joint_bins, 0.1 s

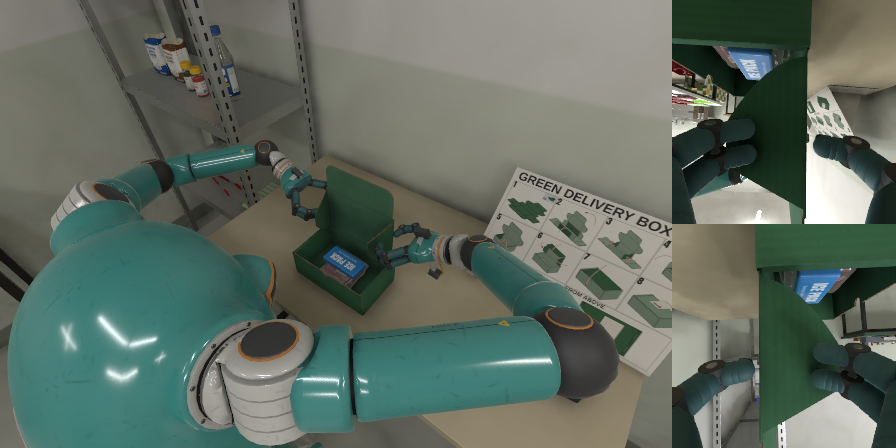R joints 84 70 -94 96 -6 41 -15, 471 -97 939, 0 91 -42, -100 -1 0, 45, tips 0 -32 129, 12 31 131, -12 30 130. L joints 49 58 -39 95 -54 58 20, 472 101 939, -1 -90 -43, 100 -1 0, 45, tips 0 32 130, 12 -31 131, -12 -30 130. Torso joints 469. Base. Camera -22 -418 1573, 51 50 -70, 64 -76 -7

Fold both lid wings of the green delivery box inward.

128 128 128 128 128 128 128 92 128 128 128 128 128 128 128 128 128 128 128 128 128 128 128 128 93 128 128 128 128 128 128 128 128 128 128 128 128 128
